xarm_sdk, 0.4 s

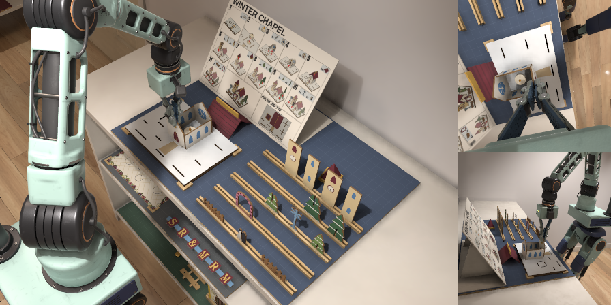R 453 252 948, 0 0 -100, -100 0 0, 3. Base. Camera -45 -543 1914, 42 48 -77, 75 -66 0
arm.set_servo_cartesian([452.7, 251.8, 948.4, 179.8, -0.3, -90.1])
arm.set_gripper_position(16)
base.move(0.0, 0.0, 0.0)

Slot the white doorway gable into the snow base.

arm.set_servo_cartesian([452.8, 251.7, 938.3, 179.8, -0.2, -90.1])
arm.set_gripper_position(0)
base.move(-0.1, 0.1, 0.0)
